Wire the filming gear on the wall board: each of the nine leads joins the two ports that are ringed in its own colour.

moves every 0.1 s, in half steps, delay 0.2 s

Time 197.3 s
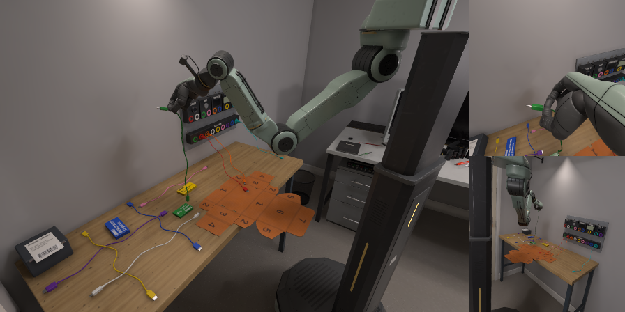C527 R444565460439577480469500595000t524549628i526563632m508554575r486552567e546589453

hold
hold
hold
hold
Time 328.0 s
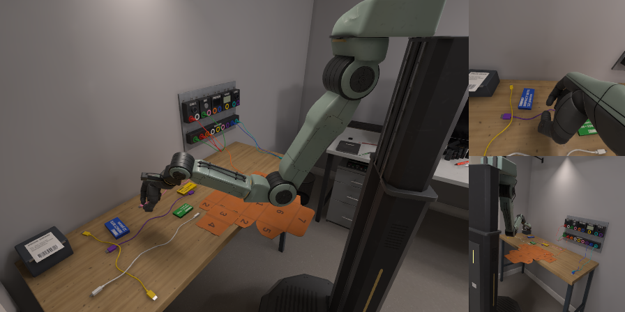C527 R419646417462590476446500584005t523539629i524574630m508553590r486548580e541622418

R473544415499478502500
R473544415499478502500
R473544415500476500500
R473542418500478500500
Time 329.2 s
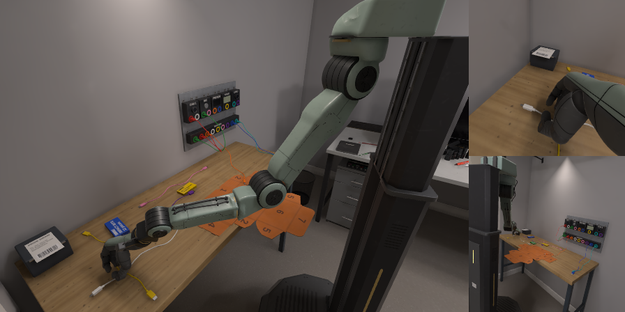C527 R405672375473590464420500560005t523539629i524574630m508553590r486548580e528613407

R498502499
R489508488
R480514477
R478520476
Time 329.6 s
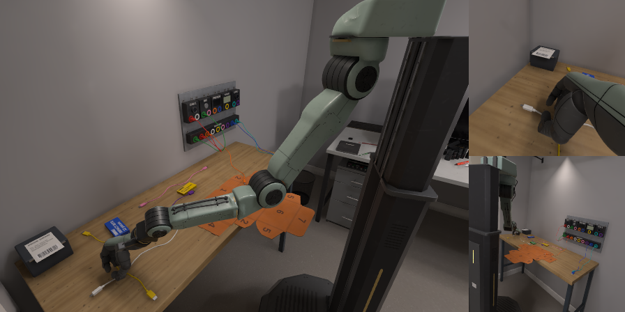C527 R404672375473590464420500560005t523539629i524574630m508553590r486548580e527612406

R483524480
R491524486
R497522495
R500512500
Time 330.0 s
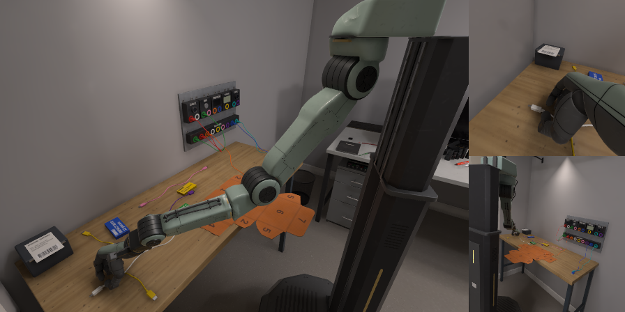C527 R400677370473590464420500560005t523539629i524574630m508553590r486548580e521606402

R502504501
Rt499499500
hold
Rt499501500i500498500
Rt499504500i500495500
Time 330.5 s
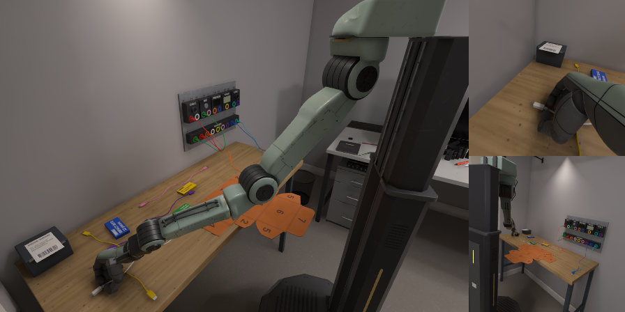C527 R400679369473589464420500560005t523539628i524574630m508553590r486548580e520606402

hold
Ri500495500
Rt499503500i500495500
hold
Rt500503501i501495500
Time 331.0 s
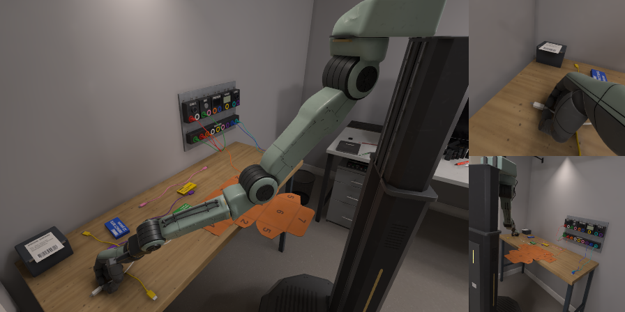C527 R400679369473589464420500560000t523543628i524569631m508553590r486548580e520606402

Rt500503499i501496498m500500499r500500499
Rt502515492i504484490m500500496r500500497
Rt503525484i505476482r500500496
R502498501t504528481i506474480m500500496
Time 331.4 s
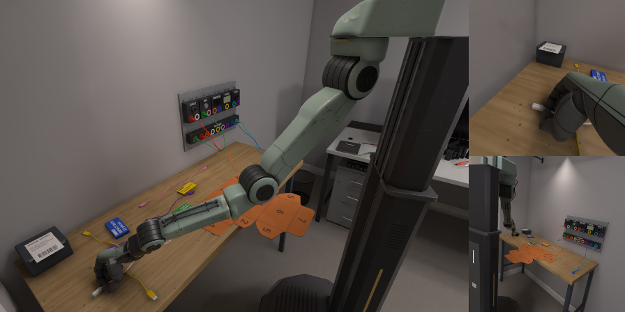C527 R400679369473589464420500560000t523545628i525564630m508553589r486548580e520606402

R503480505t503524485i505478484m500500496r500500496
R506458511t502521487i504480486m500500496
R514446517499500502500t502518490i504483489m500500496r500500497
R520442523t501514492i503486492m500500496r500501497
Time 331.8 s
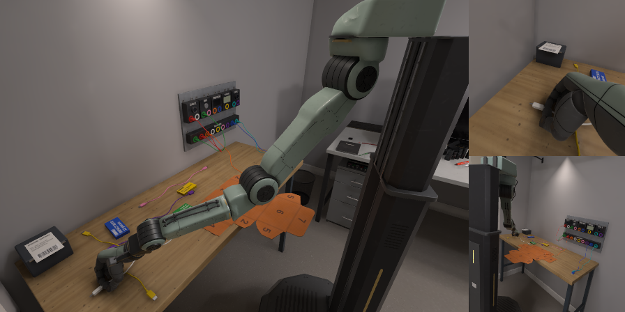C527 R400676370473590465420500560000t524548627i526562629m508553584r486548575e523608403

R525440532496500502500t502517490i504483489m500500496r500501497
R531438540495500503500t502520488i504480487m500500496r500501497
R537438548495500503500t503523485i505478484m500500497r500501497
R542432552495502503500t504526482i506476481m500501497r500501497
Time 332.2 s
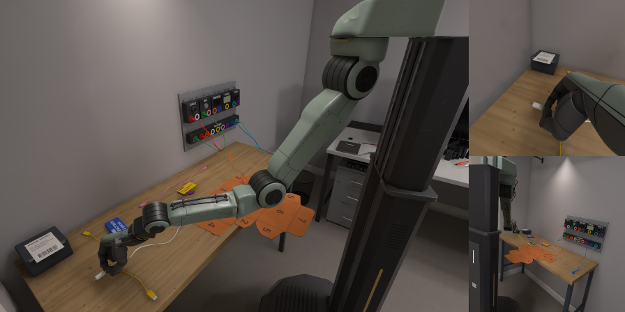C527 R405663376472588463420500561000t523548628i525562630m508553579r486549571e532616409

R547428556493502505500t504529479i506473478r500501498
R547428556493500505500r500502499
R545428558493500505500
R544426559493502505500
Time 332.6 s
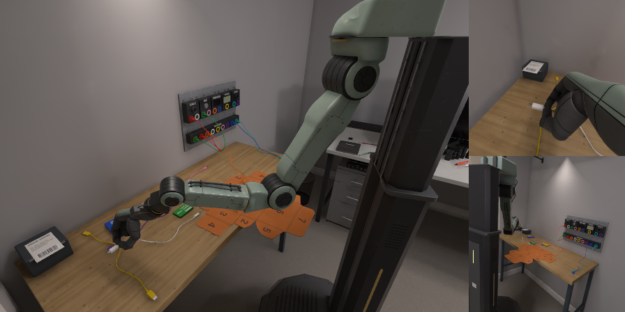C527 R415647388468585459421500561000t524549628i525562630m508554575r486551568e542622415

R544426559492502506500
R544428559489502506500
R543428561489502506500
R543426561489500509500
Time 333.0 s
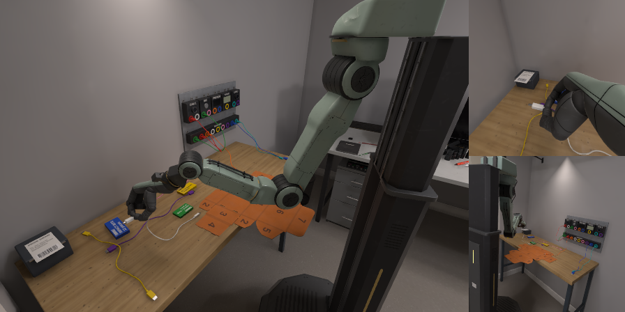C527 R425631400463581455422499562000t524549628i525562630m508554575r486552568e549626421

R541426562488500511500
R541428562486502509500
R541428562485502511500
R538426563484502512500
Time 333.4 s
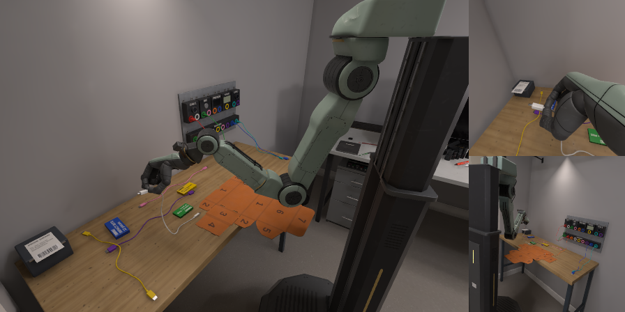C527 R434614413457574448423499563000t524549628i525562630m508554575r486552568e553627426

R538424563484502512500
R535422560484502512500
R531420556484502512500
R525416551483502514500
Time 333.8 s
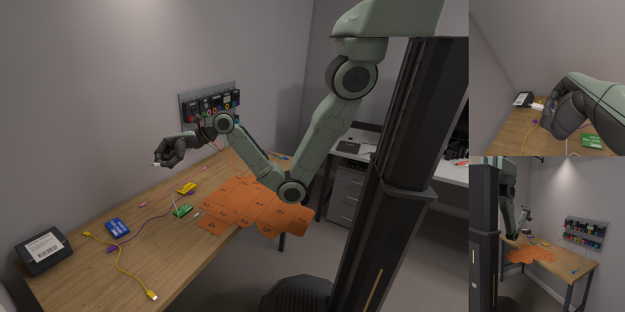C527 R442597427450563441424500565000t524549628i525562630m508554575r486552568e554627432

R522412545481502516500
R517410541481502516500
R514414539484502515500t504527481i506474479r500500499
R513432537485502514500t503524484i505477482
